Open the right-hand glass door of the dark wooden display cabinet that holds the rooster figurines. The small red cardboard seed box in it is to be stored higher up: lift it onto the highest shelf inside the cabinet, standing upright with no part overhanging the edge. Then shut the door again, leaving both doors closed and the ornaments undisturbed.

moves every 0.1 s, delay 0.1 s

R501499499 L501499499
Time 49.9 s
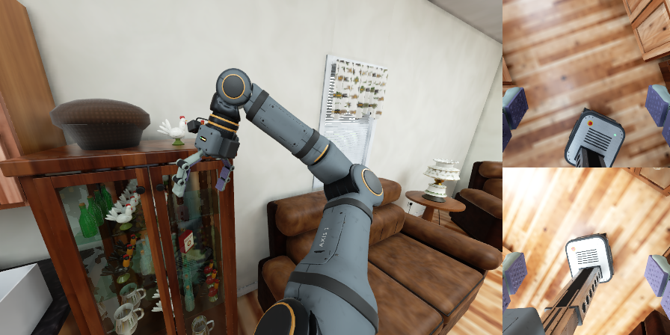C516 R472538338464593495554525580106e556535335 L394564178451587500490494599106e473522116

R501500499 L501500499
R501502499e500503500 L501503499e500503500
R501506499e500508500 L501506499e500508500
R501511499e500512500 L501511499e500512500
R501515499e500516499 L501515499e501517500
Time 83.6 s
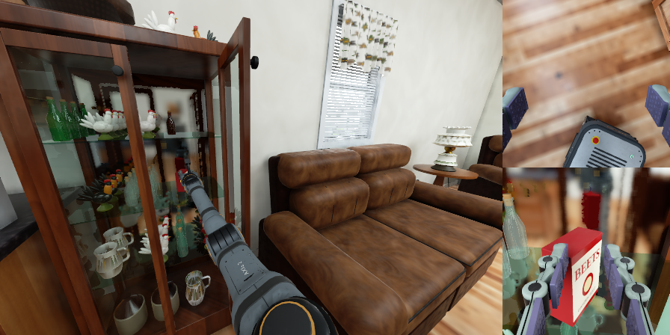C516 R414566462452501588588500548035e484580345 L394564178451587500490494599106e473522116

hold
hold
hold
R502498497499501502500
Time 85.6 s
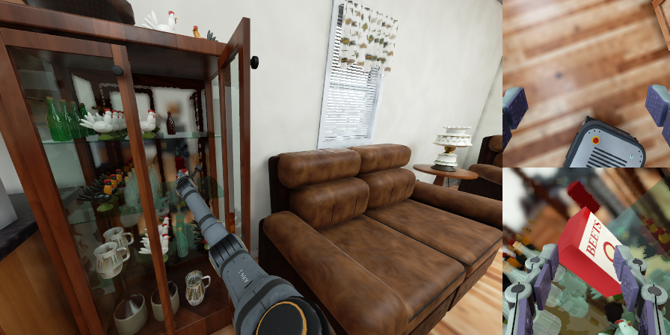C516 R415570457461509592566572521055e486587343 L394564178451587500490494599106e473522116

R498503498487505522500
R497502499487505522500
R497502500487504522500
R496501500487504523500
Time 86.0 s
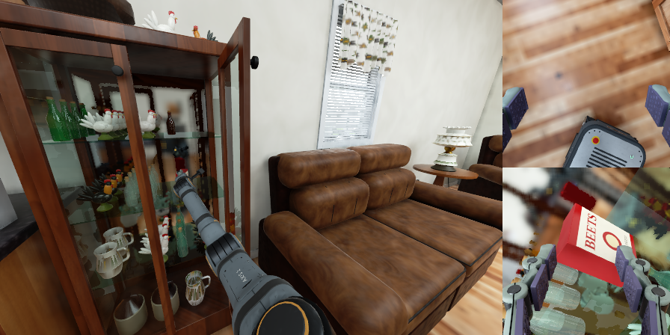C516 R414571457464513592548588506058e484586343 L394564178451587500490494599106e473522116

R496501501486504523503
R495500502487504523500
R495500503487504522500
R495499505488504520500
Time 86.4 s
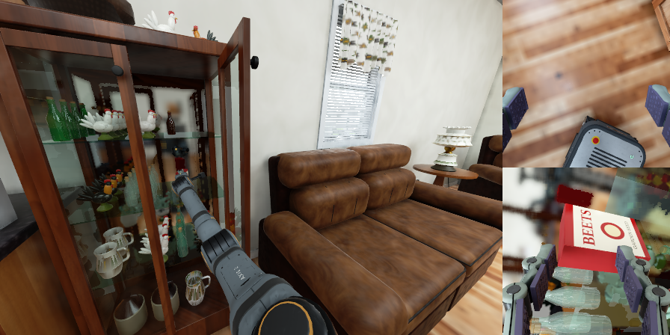C516 R413572457464517592525596492060e482583343 L394564178451587500490494599106e473522116

R496499507490504517500
R497499508493503511500
R497500507
R497500504
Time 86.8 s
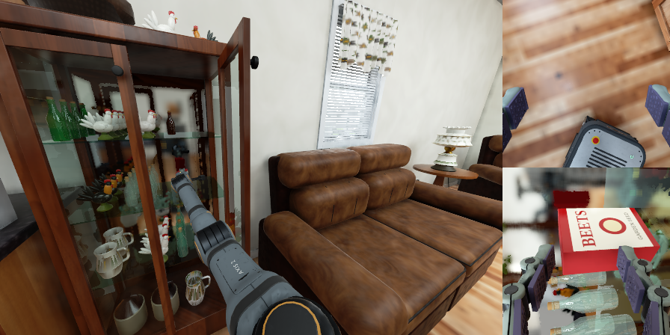C516 R411572460464520591508598481061e478576342 L394564178451587500490494599106e473522116

R497500502500499500500
hold
hold
hold
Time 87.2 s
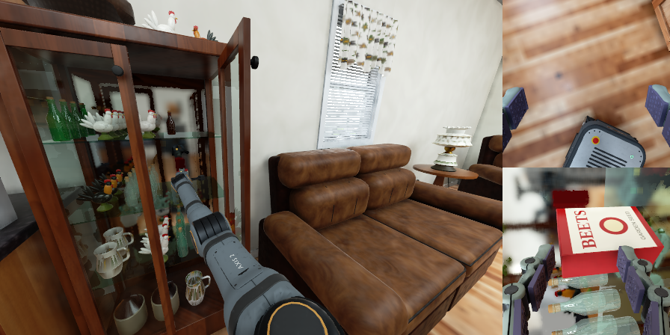C516 R410573461464521591507598481061e476569342 L394564178451587500490494599106e473522116

R501498498
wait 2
R501499499500499500500
R502500500
R502501500
